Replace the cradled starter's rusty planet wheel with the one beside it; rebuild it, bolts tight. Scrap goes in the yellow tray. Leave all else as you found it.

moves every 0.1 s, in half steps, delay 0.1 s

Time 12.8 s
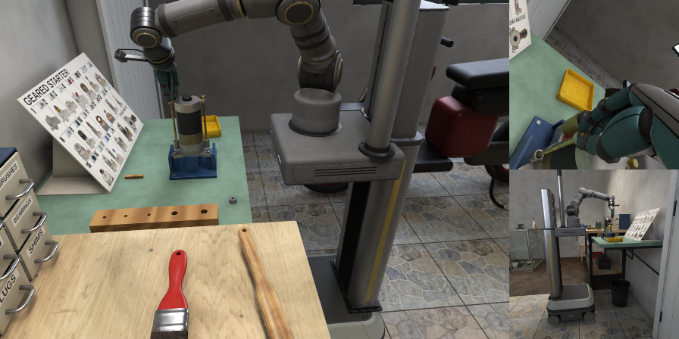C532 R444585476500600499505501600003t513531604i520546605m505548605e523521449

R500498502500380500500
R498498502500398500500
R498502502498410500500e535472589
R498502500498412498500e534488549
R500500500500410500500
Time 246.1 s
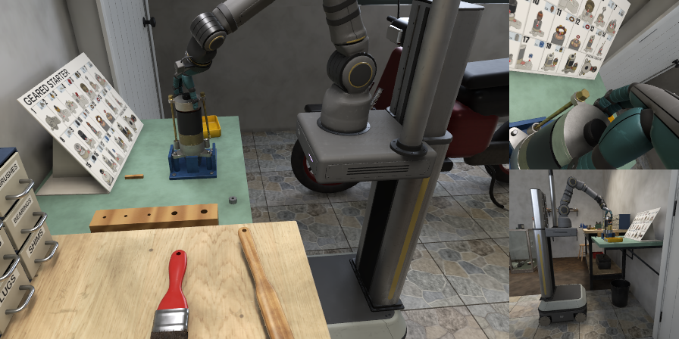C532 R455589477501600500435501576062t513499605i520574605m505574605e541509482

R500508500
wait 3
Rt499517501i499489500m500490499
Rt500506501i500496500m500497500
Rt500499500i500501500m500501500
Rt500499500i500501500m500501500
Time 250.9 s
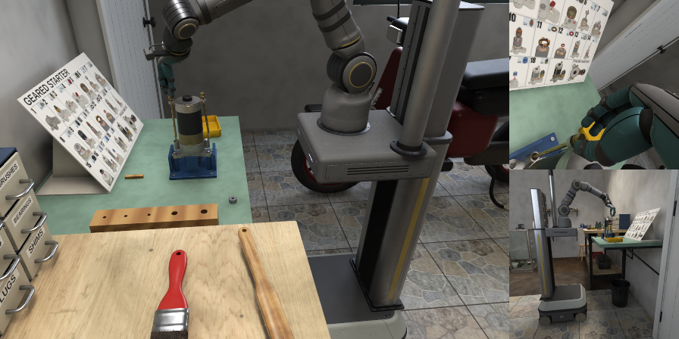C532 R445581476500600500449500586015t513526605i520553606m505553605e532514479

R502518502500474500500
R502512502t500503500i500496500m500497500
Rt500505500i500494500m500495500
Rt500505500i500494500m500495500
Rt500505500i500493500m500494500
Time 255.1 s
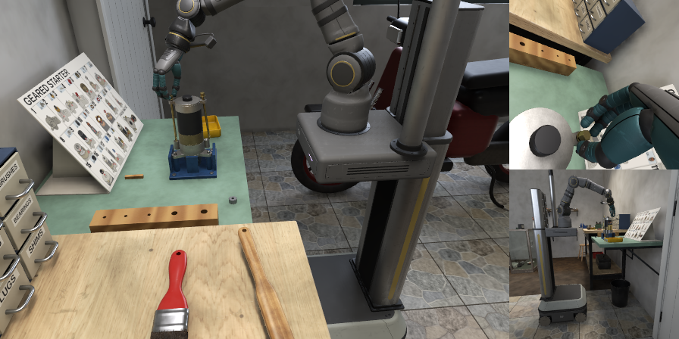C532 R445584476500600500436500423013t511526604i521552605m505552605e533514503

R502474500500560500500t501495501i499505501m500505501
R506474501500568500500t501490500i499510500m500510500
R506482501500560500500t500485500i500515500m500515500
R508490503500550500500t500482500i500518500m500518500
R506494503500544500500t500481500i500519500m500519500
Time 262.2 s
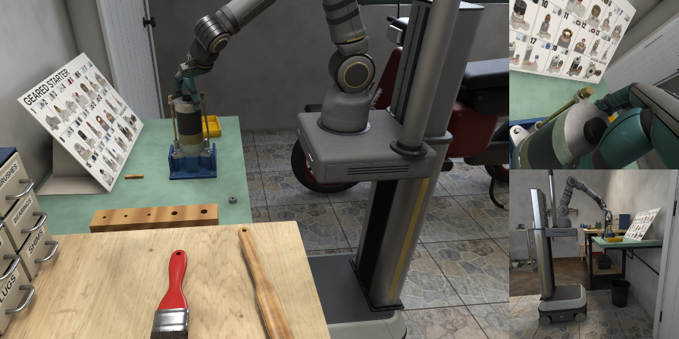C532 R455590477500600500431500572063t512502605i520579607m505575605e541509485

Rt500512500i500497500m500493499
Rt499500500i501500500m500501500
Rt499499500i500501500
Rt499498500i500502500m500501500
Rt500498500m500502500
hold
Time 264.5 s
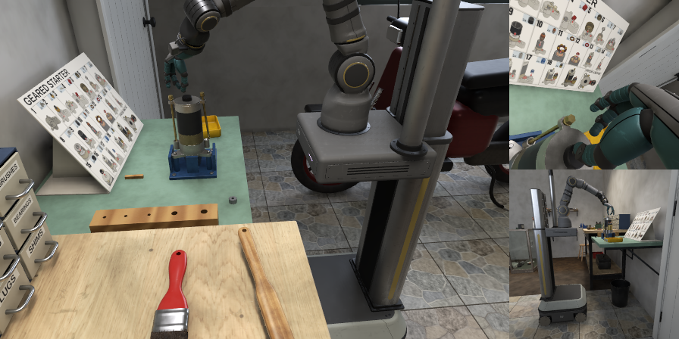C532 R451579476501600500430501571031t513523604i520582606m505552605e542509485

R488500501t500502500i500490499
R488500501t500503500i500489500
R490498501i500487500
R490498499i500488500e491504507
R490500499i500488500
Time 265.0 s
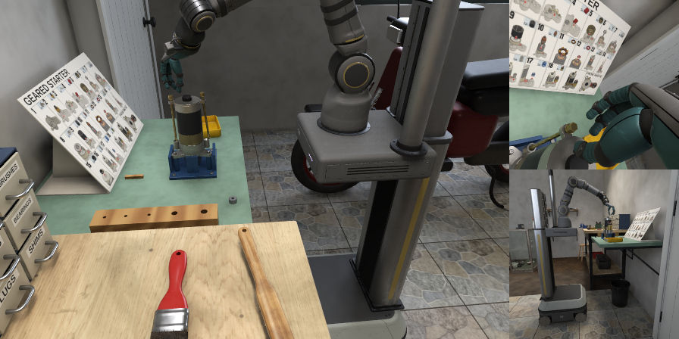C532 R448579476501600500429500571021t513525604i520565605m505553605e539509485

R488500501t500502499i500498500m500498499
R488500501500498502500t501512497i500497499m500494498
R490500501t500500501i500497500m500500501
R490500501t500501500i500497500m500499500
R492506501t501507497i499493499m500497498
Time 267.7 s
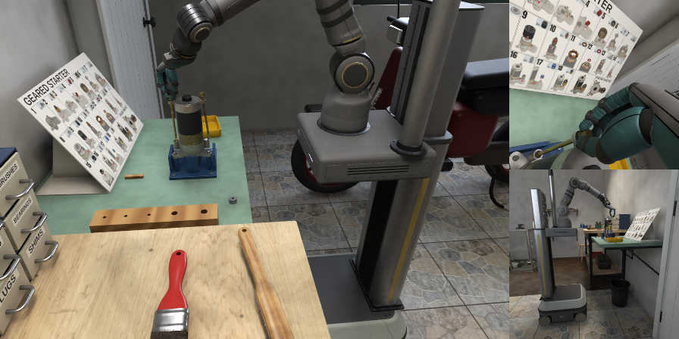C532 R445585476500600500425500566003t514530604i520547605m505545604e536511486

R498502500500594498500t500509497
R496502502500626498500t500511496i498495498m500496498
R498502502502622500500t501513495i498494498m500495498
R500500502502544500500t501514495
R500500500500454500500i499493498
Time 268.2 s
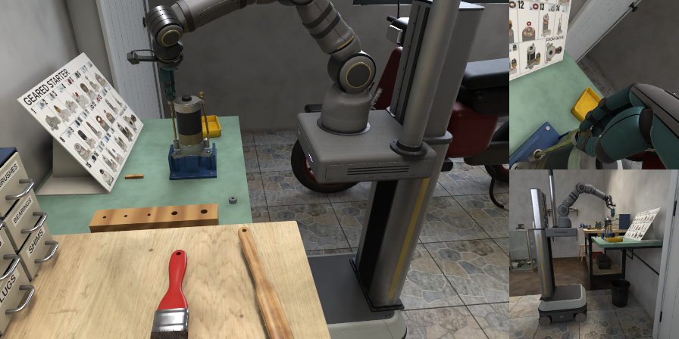C532 R445584476500600500488500599003t513531604i520546604m505545604e522520480

R500498502498390500500
R500498502498370500500
R500498500500366500500
R502498500500368502500
R500498500498380502500
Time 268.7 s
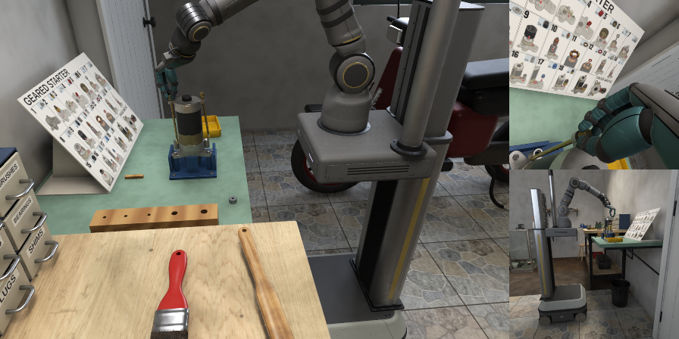C532 R445584476501600500418501557002t513531604i521546605m505546605e536511486

R500500502498392502500
R498500502500398500500t501514495i498492497m499492497e506500549
R498500502500400502500
R498500502500402500500
R498500500498394500500
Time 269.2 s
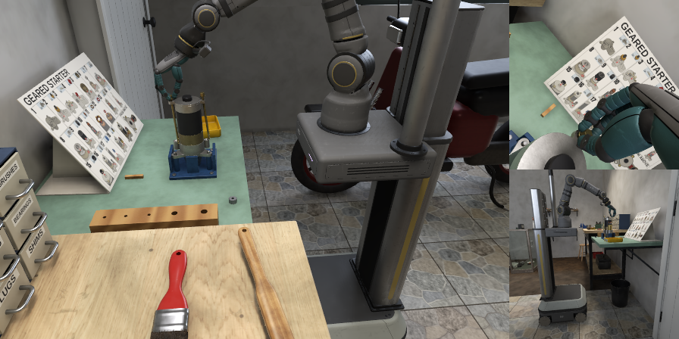C532 R445584476501600501403501476001t513532604i521546605m504545605e542509495

R498498500498382500500e441562618
R498496502496400500500
R498496502496440502500
R500496500
hold
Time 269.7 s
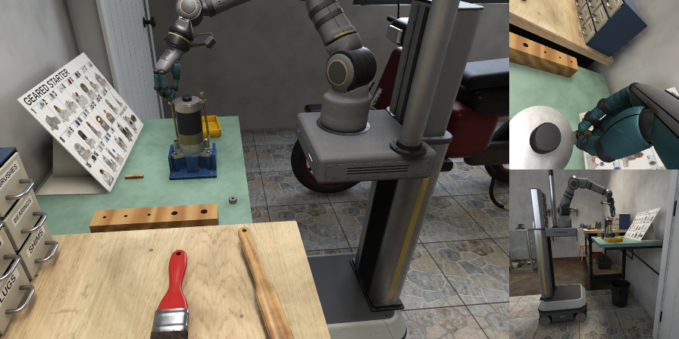C532 R445584476500600500440500420001t513531604i521545605m504544605e532519515

Rt502516494m501496498
Rt501516494i497490497m501499500
Ri497490496m501501501
hold
Rt500511496i497493497
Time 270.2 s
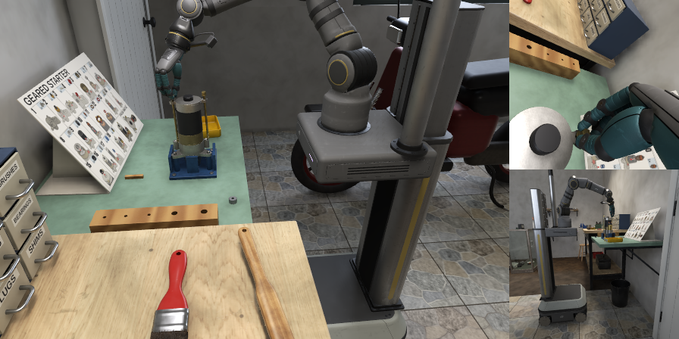C532 R445584476500600499441500419000t515531604i521546606m505541604e532519516

Rt500503499i499499500
Rt500499500i500501500
Rt500499500i501502500m500502500
Rt499499500i500502500m500503500
Rt499499500i500503500m500504500
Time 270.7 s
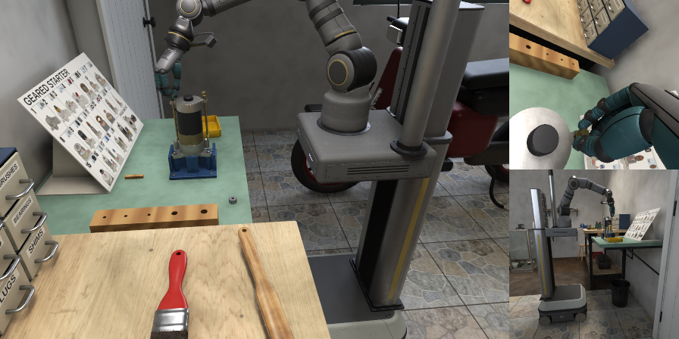C532 R445584476500600499441500419004t515528605i522548606m505541604e532520516

Rt499495499i500507499m500510500
Rt499494499i499506499m500510501
Rt498494499m500509501
Rt499498500i499501500
Rt499501500
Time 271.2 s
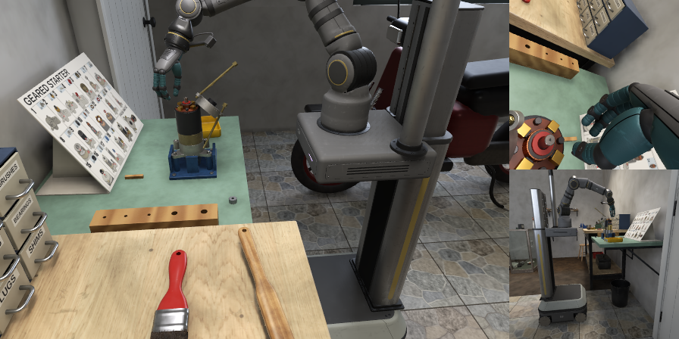C532 R445584476500600499441500419019t513522604i521555605m505553604e532520516

Rm500501501
hold
hold
hold
hold
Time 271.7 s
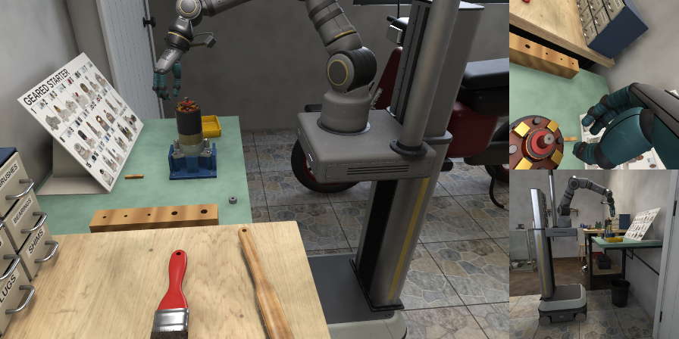C532 R445584476500600500441500420018t513524604i520555605m505554605e532520516

hold
hold
hold
hold
hold
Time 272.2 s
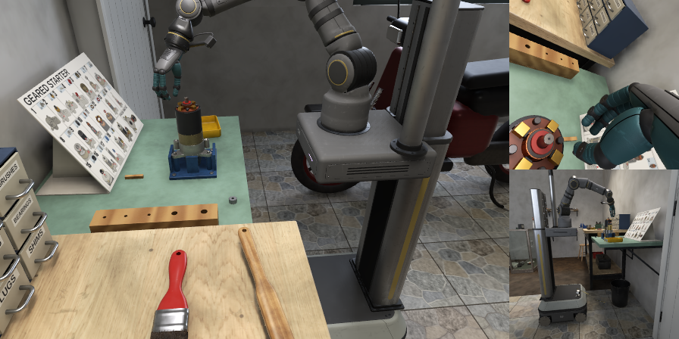C532 R445584476500600500441500420018t513524604i520555605m505554605e532520516

hold
hold
hold
hold
hold
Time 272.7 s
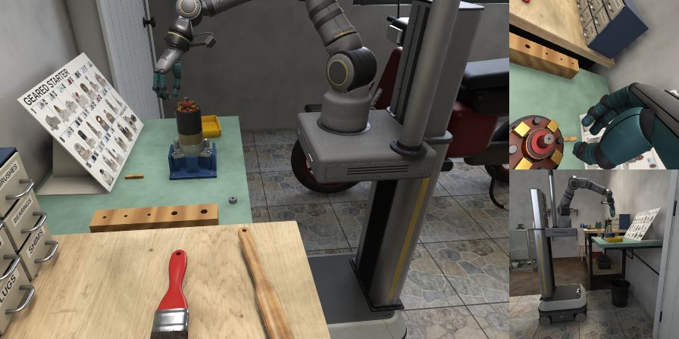C532 R445584476500600500441500420018t513524604i520555605m505554605e532520516

hold
hold
hold
R501478508500504500500t500495501i500506501m500506500
R504454517500508500500t500489501i500512501m500512500
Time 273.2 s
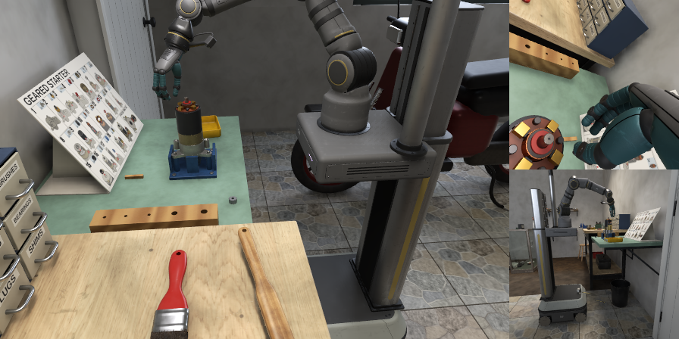C532 R445584476500600500441500420018t513524604i520555605m505555605e532520516

R512422530500516500500t500484500i500516500m500517500
R523410545502522498500t500481500i500518500m500518500
R534432571505524495500t500481500i500518500m500518500
R541470594507522491500t500481499i500518499m500518500
R545504608507518491500
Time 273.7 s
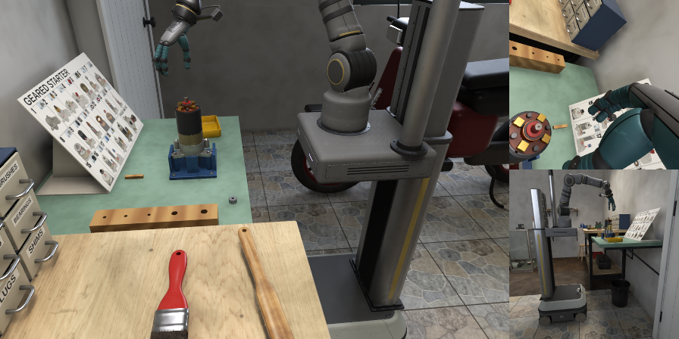C532 R449568486501600501430502429065t513501605i520579606m506578606e541513512

R548520615507516491500
R553526613505516493500t500497499
R555526611505516495500
R559526608504516497500
R564524606502516496500
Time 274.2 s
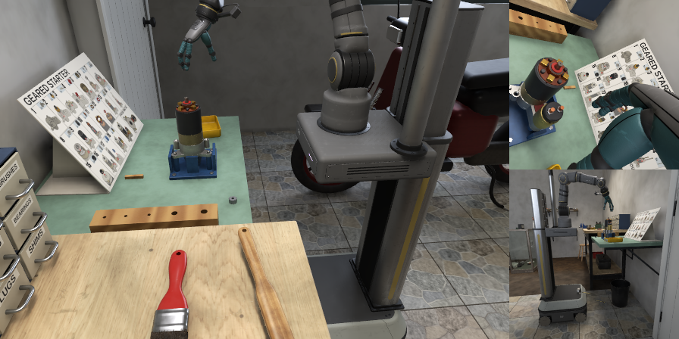C532 R462573512507600505421509439081t513491603i520588605m506588606e551510511

R570520603502516498500
R574518602502516502500
R579516598503518504500
R583514593501520506500e529492475
R588510589503520508500
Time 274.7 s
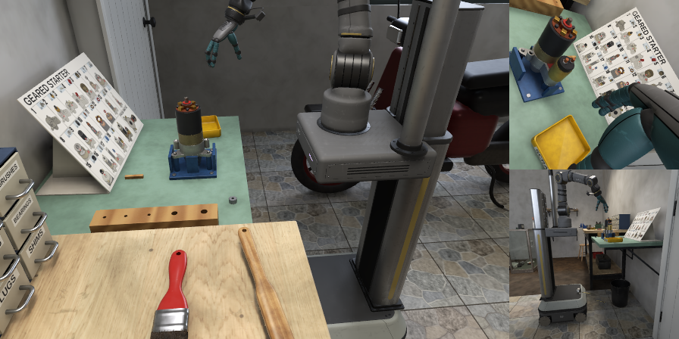C532 R479577535506600505414508450081t513490603i520588605m506588606e559508507

R592508586503522508500
R597508582505524511500
R599508579505526511500
R599508577505528507500
R597510576506532501500
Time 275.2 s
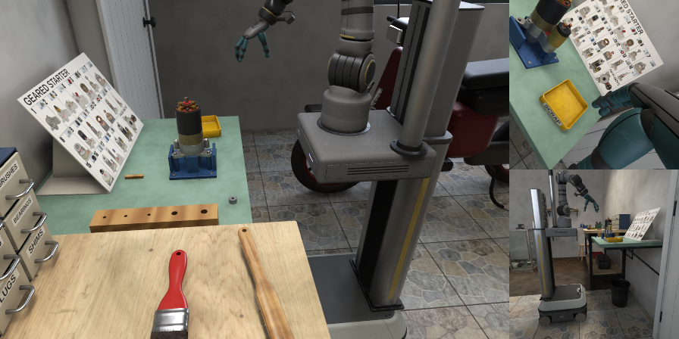C532 R500579554499600507405501468081t513490603i520588605m506588606e561506499

R593518578509532493500
R592528576512530485500
R588536573515526478500
R588540573517522474500
R586542571520520472500
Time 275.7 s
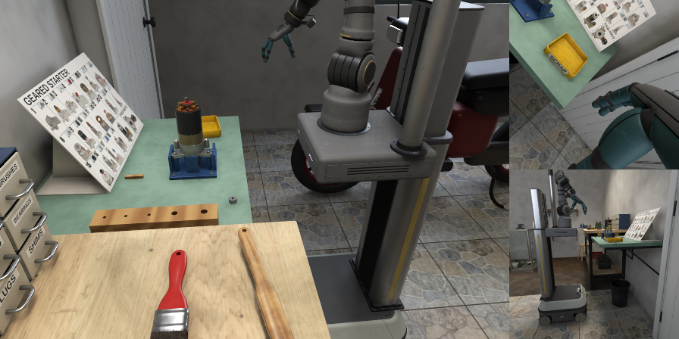C532 R523585572510598515401511491081t513490603i520588605m506588606e564506500

R588544571520518470500e530510534
R588542569522514466500e528510534
R590540571522512464500
R588538571524508465500
R586536571526506465500
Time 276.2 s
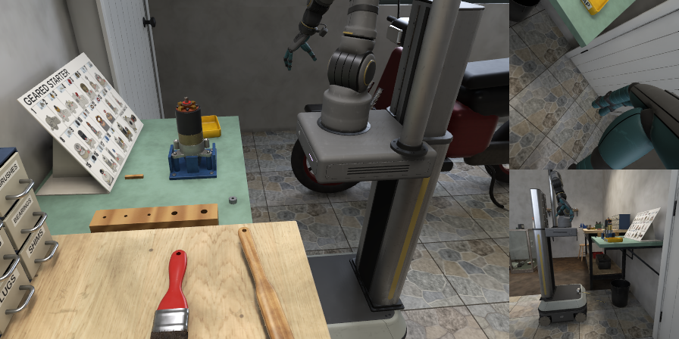C532 R545595588536590527407535506081t513490603i520588605m506588606e571508508

R582532570529502463500
R578530572529500463500
R570526573528496465500
R563524574528492465500
R554522573530486467500
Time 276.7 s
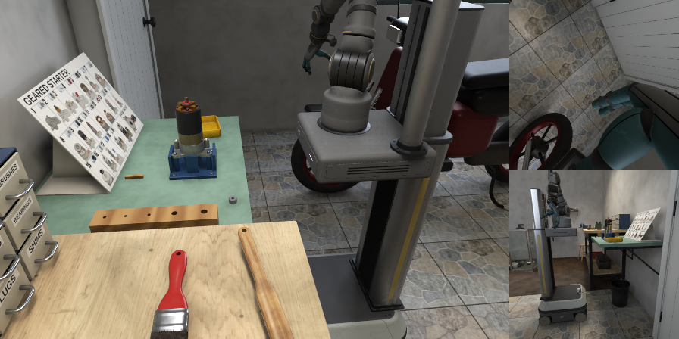C532 R565601605558569543419557517081t513490603i520588605m506588606e572512517

R543520574530482469500
R531522572529478473500
R520524571529474475500
R504528567527470479500
R491530561524466483500
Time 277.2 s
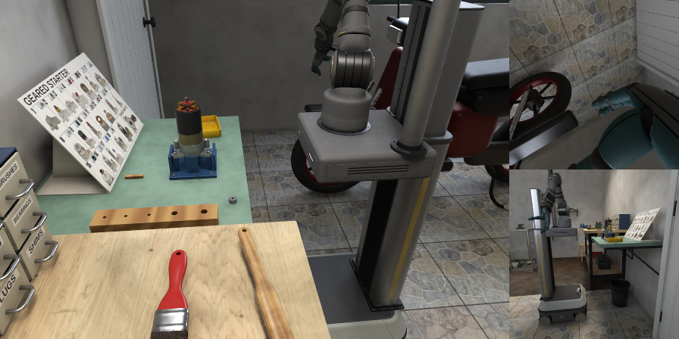C532 R574606623562544565431569520081t513490603i520588605m506588606e567517526

R477532556522462487500
R468532550521460491500
R459536541517458494500
R454544533514458498500
R447552520508456501500
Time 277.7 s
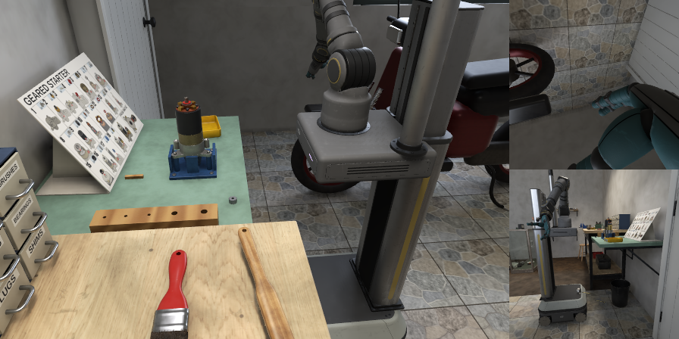C532 R568614635542528586432573510081t513490603i520588605m506588606e550527536

R442556509506456503500
R440560497501456506500
R439564487497456508500
R440566479493458509500
R439566468491458511500
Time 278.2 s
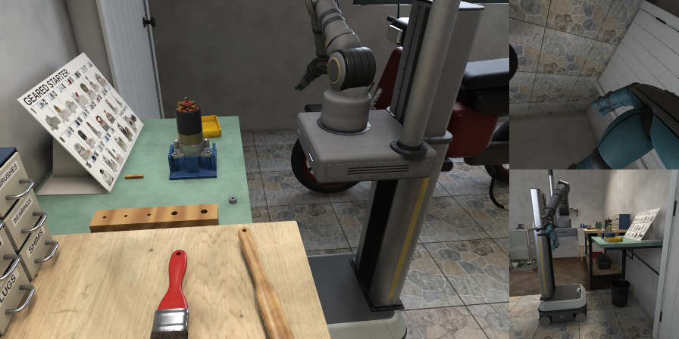C532 R554628636509527596430570487081t513490603i520588605m506588606e549537543

R442566461487460510500
R445566453485460510500
R450566446480460512500
R455564438478462511500
R458562432476464511500
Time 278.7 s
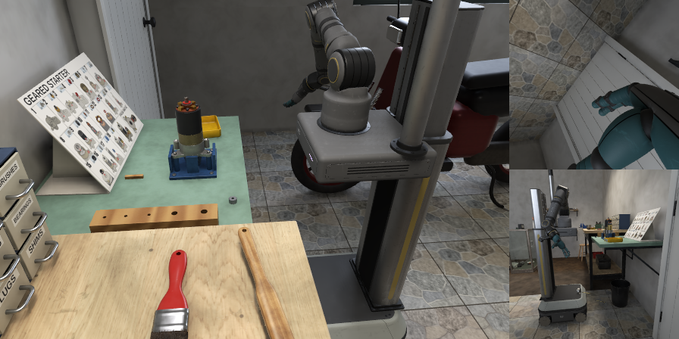C532 R541644626476537590433560457081t513490603i520588605m506588606e550547548

R460560429476464511500
R467558423474466511500
R471556420473466509500
R478552417471468509500e505538509
R482550415469468506500
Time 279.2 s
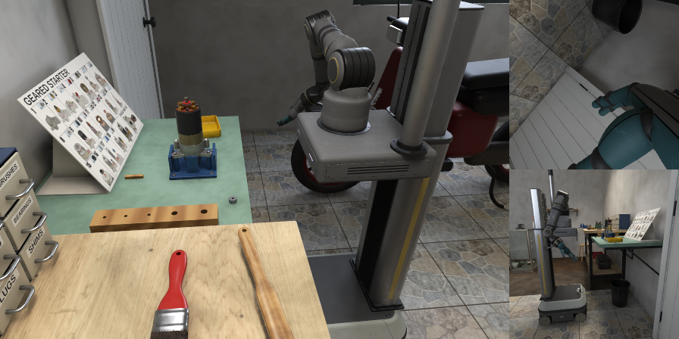C532 R532658609450550571444544430081t513490603i520588605m506588606e551556551

R488546414467470506500
R493544412467470504500
R497540409465472504500
R501536409465472504500
R505532410466474502500
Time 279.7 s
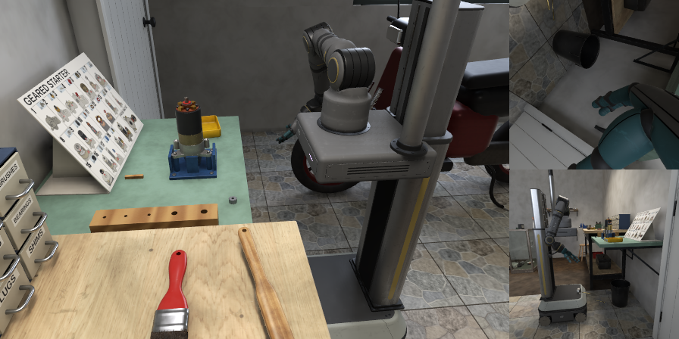C532 R529669588434562542461520410081t513490603i520588605m506588606e550566553

R511530411466474502500
R515526411464474500500
R516522415464474498500
R515516429470478496500
R512512447478484497500
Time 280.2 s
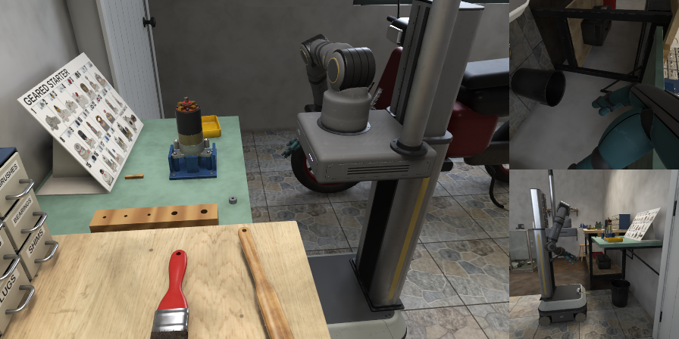C532 R532675566429570510481494402081t513490603i520588605m506588606e549575552

R508506469488490499500
R504502486494496499500
hold
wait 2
R498504500
R498512500e504510500
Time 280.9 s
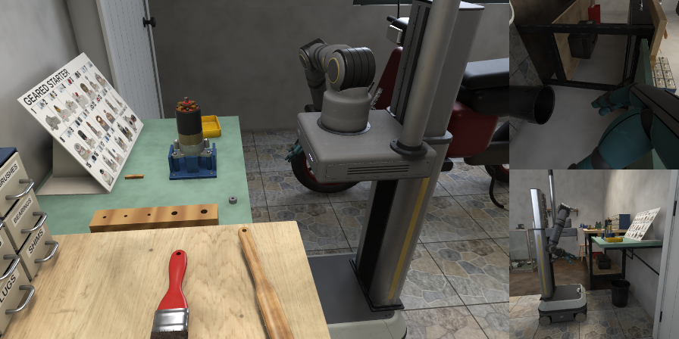C532 R534677561429571500486486402081t513490603i520588605m506588606e548578552

R498522500e506524503
R500532500e504534502
R500540500e502544502
R498550500e500552500
R498558500e504560500
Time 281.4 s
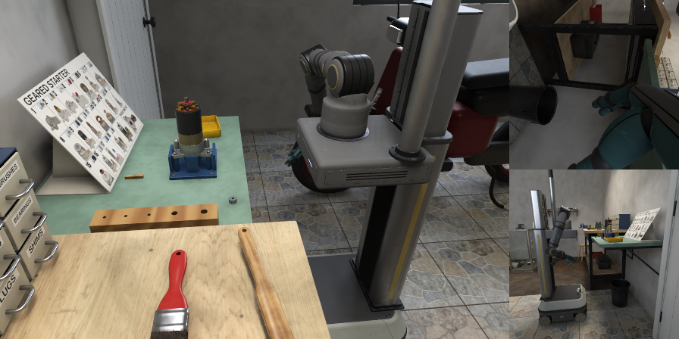C532 R534682561429570500486486402081t513490603i520588605m506588606e549584552

R498558500e502558498
R500546498e502548500
R500538500e500540500
R498536500e498536502
R498542500e498542502
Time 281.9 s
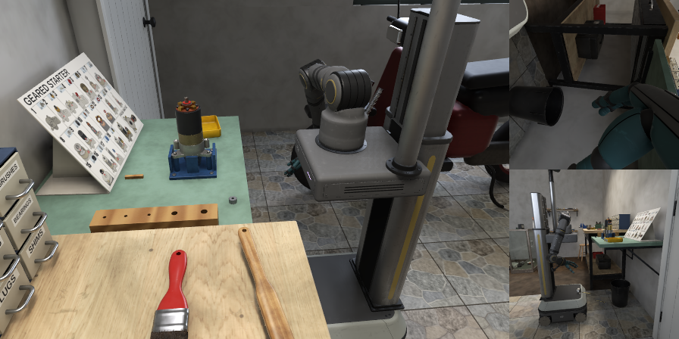C532 R534694561429570500486486402081t513490603i520588605m506588606e550596552

R498548498e498548502
R500554498e502556500
R500548500e502550500
R500544500e500546500
R498542500e498542500
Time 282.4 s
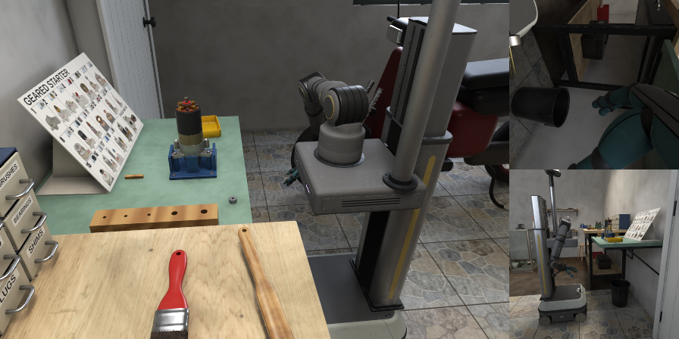C532 R534705561429570500486486402081t513490603i520588605m506588606e550607552

R498544500e500546500
R498540500e500542500
R500538500e502540500
R500536500e500536500
R500536500e500536500
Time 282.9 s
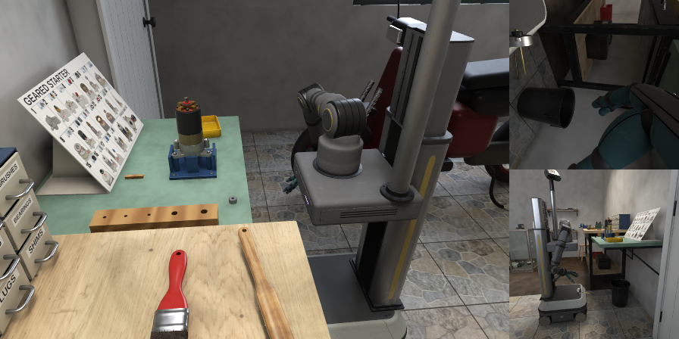C532 R534715561429570500486486402081t513490603i520588605m506588606e549616552

R498534500e500536502
R498540500e498540502
R498550498e500550500
R500550498e500550500
R500546500e500548500
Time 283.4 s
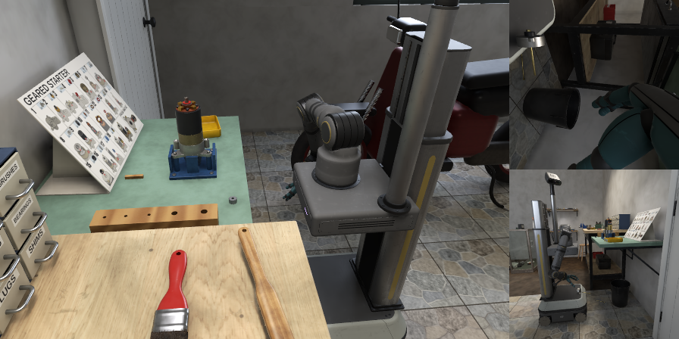C532 R534724561429570500486486402081t513490603i520588605m506588606e549625552

R500544500e500546500
R498540500e500542500
R498538498e500538500
R500536500e500538500
R500536500e500538500
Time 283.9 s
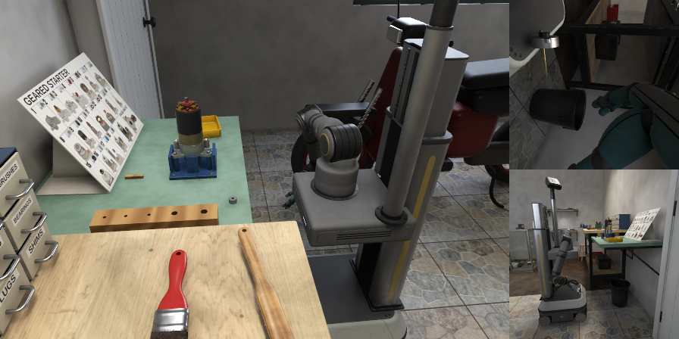C532 R534734561429570500486486402081t513490603i520588605m506588606e549636552

R500534500e500534502
R498538500e500540502
R498540500e500540502
R498536500e498538502
R500526500e496526500
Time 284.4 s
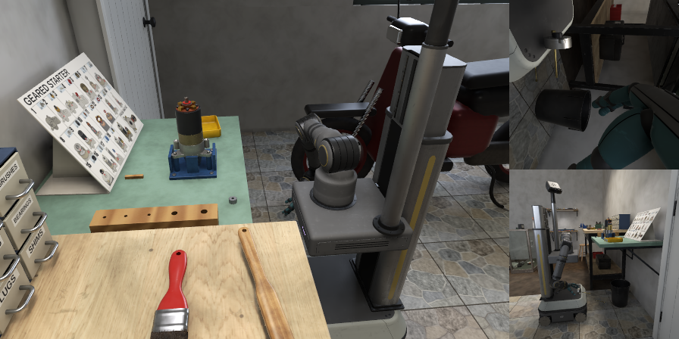C532 R534743561429570500486486402081t513490603i520588605m506588606e549644552

R500514500
hold
hold
hold
hold
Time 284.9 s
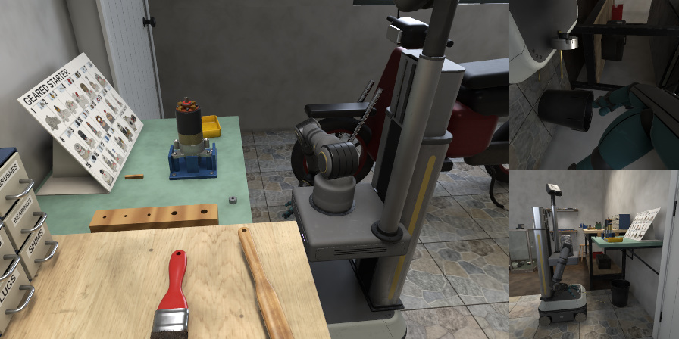C532 R534747561429570500486486402081t513490603i520588605m506588606e549648552

R505508476498502500500t500499500i500501500m500502500
R510518453496504502500
R517528428496506502500
R521532414496508502500
R522536406494508501500
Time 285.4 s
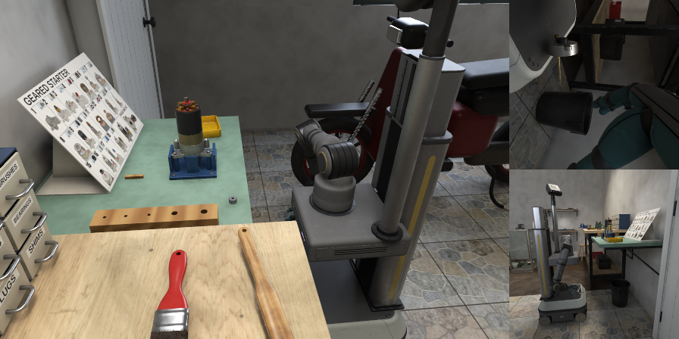C532 R536750552428570501483484403081t513489603i520588605m506590606e549649552

R522536404494508501500
R519532410494508501500
R518528416494506499500
R517522426496504500500
R516520433
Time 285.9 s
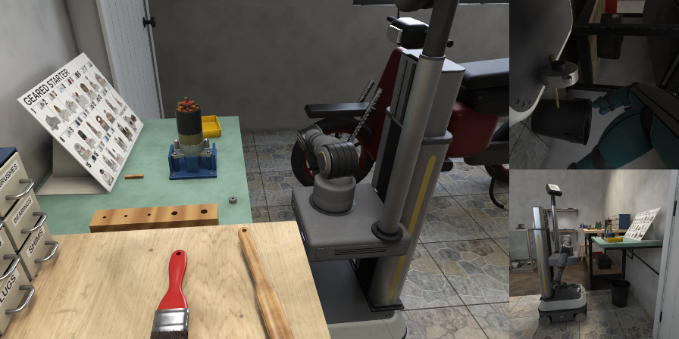C532 R540758531428569502478479405081t513489603i520588605m506590606e552654552

R514516437
R513516439
R514516437
R514516437e517522496
R513514439
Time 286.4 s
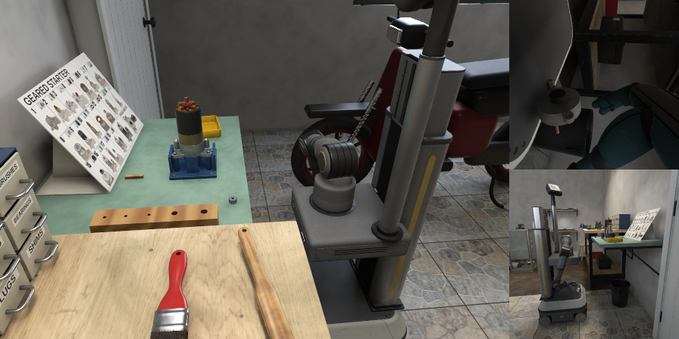C532 R544762517428569502477479405081t513489603i520588605m506590606e553659551

R513514439
R513514443
R510512451
R508506469
R504502486
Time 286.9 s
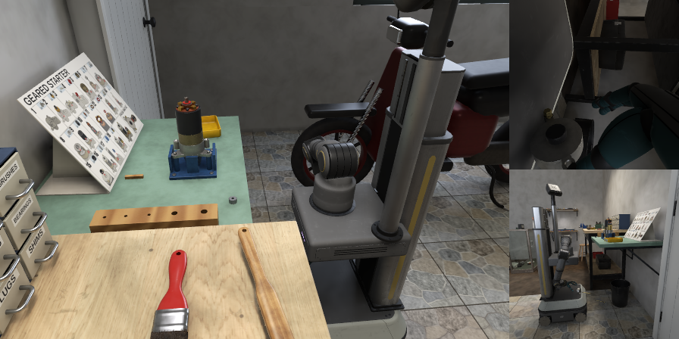C532 R547765504428569502477479405081t513489603i520588605m506590606e557665549

hold
hold
R490510501
R482518502
R476524501
R474524501
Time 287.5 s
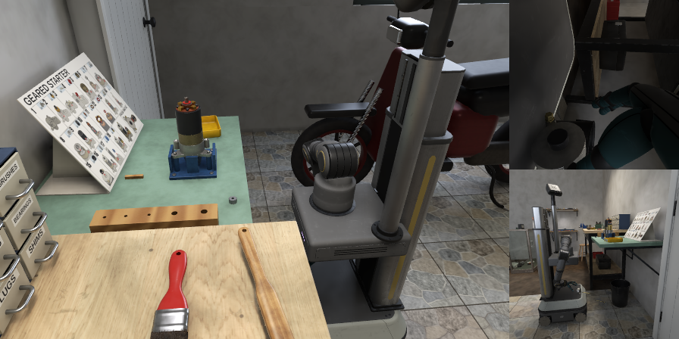C532 R546766503428569502477479405081t513489603i520588605m506590606e557667548

R474524501
R474524501
R474522501
R476522499
R476522499
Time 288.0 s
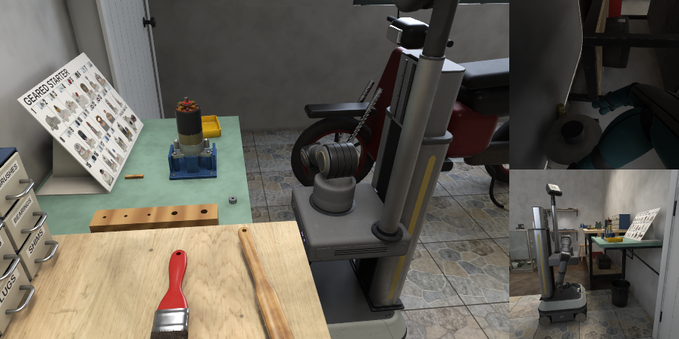C532 R540772503428569502477479405081t513489603i520588605m506590606e555670546

R478520501
R486514500
hold
hold
Rt500503501i500497501m500497500
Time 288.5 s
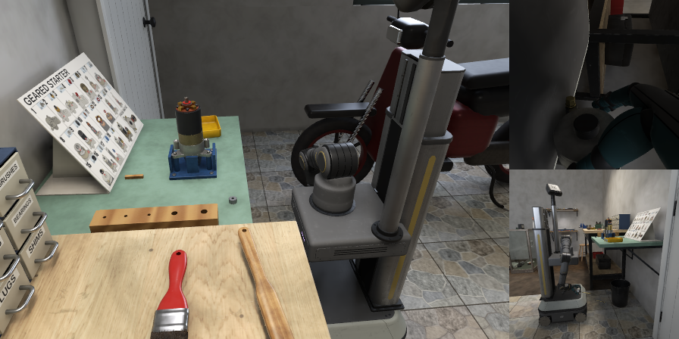C532 R536776503428569502477479405081t513489603i520588605m506590606e554673545

Rt500505501i500495500m500495499
Ri500495500
Rt500504501i500498500m500496500
Rt500506500i500505498m500495500
Rm500494500
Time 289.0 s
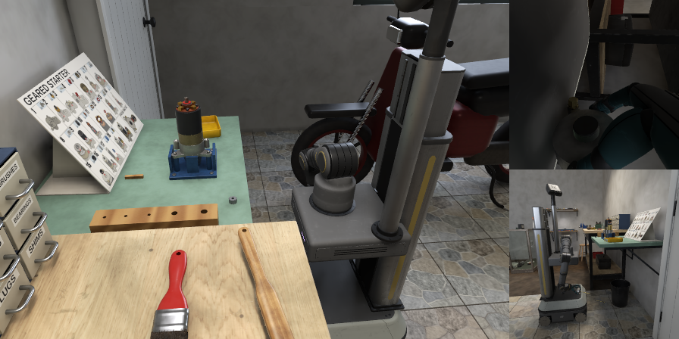C532 R536776503428569502477479405075t513494604i520580607m506584605e554673545

hold
Rt500505500m500495500
Rt500506500m500495500
Rt500501500m500495500
Rt500506501i500501500m500498500
